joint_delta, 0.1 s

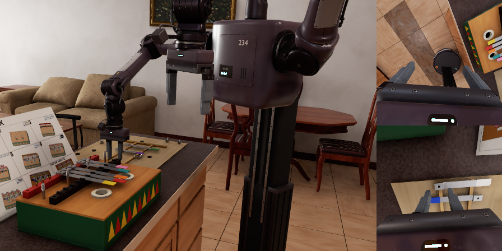R joints 84 87 -119 104 -56 -8 72, 329 -449 73, 0 0 -100, 54 -84 0, 38. L joints 143 32 -131 104 -72 40 152, 477 186 411, 0 0 -100, 0 -100 0, 110. Torso joints 922. Base. Camera 961 778 548, -62 -75 -24, -78 63 5

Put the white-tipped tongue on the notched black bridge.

R469471487471545504499500 L499499500498500500499500 B500500500
